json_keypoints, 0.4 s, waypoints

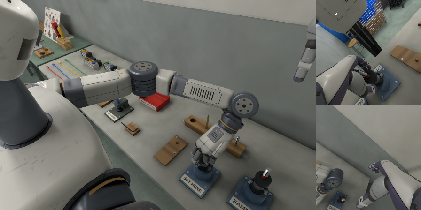R 488 -285 485, 0 0 -100, 100 0 0, 96, tips 15 -12 123, 21 106 124, 4 106 125, -13 107 122, -28 104 102. L 399 -152 126, 0 0 -100, 96 -27 0, 49, tips 15 -15 124, 24 -78 125, 6 -78 125, -10 -40 65, -21 -39 59. Camera 78 -309 674, 49 57 -66, 70 -71 -8
{"right": {"points": [488.1, -285.0, 604.9, 430.1, -284.7, 484.9, 546.1, -284.8, 484.9], "thumb": [14.9, -12.0, 123.1], "index": [21.1, 105.6, 124.2], "middle": [3.9, 106.3, 125.3], "ring": [-12.6, 106.7, 121.6], "little": [-28.1, 104.4, 102.2]}, "left": {"points": [398.5, -151.4, 246.4, 431.6, -160.9, 126.5, 365.5, -142.3, 126.4], "thumb": [14.8, -14.7, 124.0], "index": [23.6, -78.3, 125.5], "middle": [6.1, -78.4, 125.2], "ring": [-9.8, -40.2, 65.1], "little": [-21.5, -39.1, 58.7]}}

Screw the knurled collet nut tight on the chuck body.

{"right": {"points": [488.4, -284.1, 605.0, 430.3, -283.9, 485.0, 546.3, -284.0, 484.9]}, "left": {"points": [399.6, -151.4, 247.2, 427.3, -138.4, 127.1, 371.3, -164.7, 127.2], "thumb": [15.1, -21.3, 123.5], "index": [23.6, -74.7, 125.0], "middle": [6.1, -75.9, 125.2], "ring": [-9.9, -40.1, 65.2], "little": [-21.4, -39.2, 59.3]}}
